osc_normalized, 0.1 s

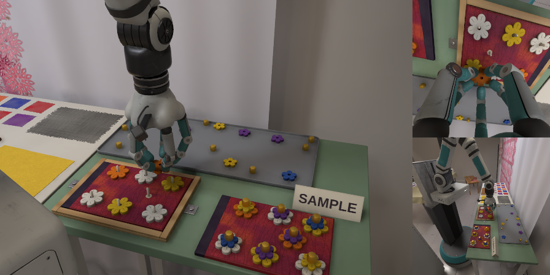R 449 95 75, 0 1 -100, 35 94 1, 30, tips 0 -22 146, 22 -7 146, 14 19 146, -14 19 146, -22 -8 146. Base. Camera 65 -366 491, 63 56 -53, 65 -76 -3

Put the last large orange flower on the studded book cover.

[-0.073, -0.007, -0.024, 0.000, -0.003, 0.029, 0.81, 0.000, 0.000, 0.000, 0.000, 0.000, 0.000, 0.000, 0.000, 0.000, 0.000, 0.000, 0.000, 0.000, 0.000, 0.000, 0.000, 0.000, 0.000]
